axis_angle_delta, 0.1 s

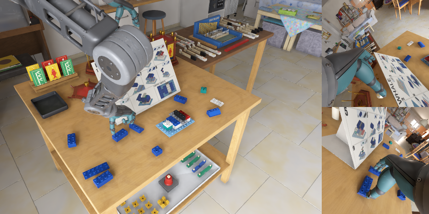R 254 -269 59, 0 1 -100, 99 13 0, 80, tips 15 -1 124, 24 94 126, 7 94 125, -10 40 66. L 457 -51 379, 0 0 -100, -100 0 0, 96, tips 15 12 123, 21 -106 124, 4 -106 125, -13 -107 122. Base. Camera -96 -931 747, 51 59 -62, 76 -65 0

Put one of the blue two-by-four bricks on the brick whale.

right position: -1.2 0.5 -1.2; rotation: -0.02 -0.02 1.00 0.7; thumb: 0.0 0.0 0.0; index: 0.0 0.0 0.0; middle: 0.0 0.0 0.0; ring: 0.0 0.0 0.0
left position: 0.0 0.0 0.0
base: 0.0 0.0 0.0
